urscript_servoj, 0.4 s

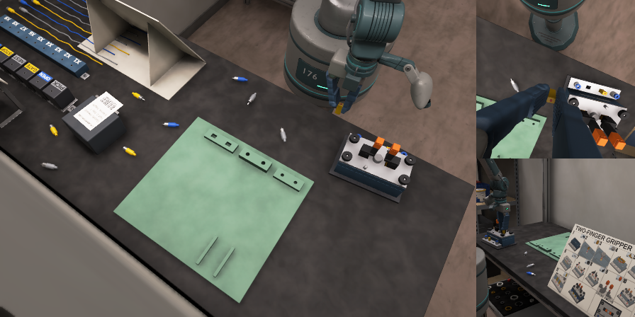R joints -22 11 135 1 33 18, 366 139 142, 1 2 -100, -5 100 2, 13. Torso joints 220. Base. Camera 948 195 810, -41 -27 -87, -53 85 -1
servoj([-0.3854, 0.1836, 2.3575, 0.0189, 0.5818, 0.3223])
rq_move(219)
set_torso([0.220])
set_base([0.000, 0.000, 0.0000])

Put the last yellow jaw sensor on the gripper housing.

servoj([-0.6176, 0.3438, 2.2789, 0.0522, 0.4919, 0.4932])
rq_move(233)
set_base([0.000, 0.000, 0.0001])
